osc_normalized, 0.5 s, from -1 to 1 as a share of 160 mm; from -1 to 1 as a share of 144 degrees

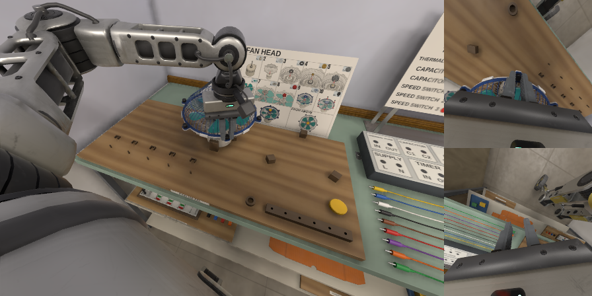R 208 -366 262, 1 -1 -100, -76 65 -1, 25. L 400 209 171, 1 0 -100, -66 75 -1, 12. Base. Head 32 47. Camera 106 42 478, 58 36 -73, 53 -85 0

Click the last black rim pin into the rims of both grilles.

[0.000, 0.000, 0.000, 0.000, 0.000, 0.000, 0.55, 0.020, 0.018, 0.079, 0.000, 0.000, 0.000, 1.00, 0.000, 0.000, 0.000, 0.000, 0.000]
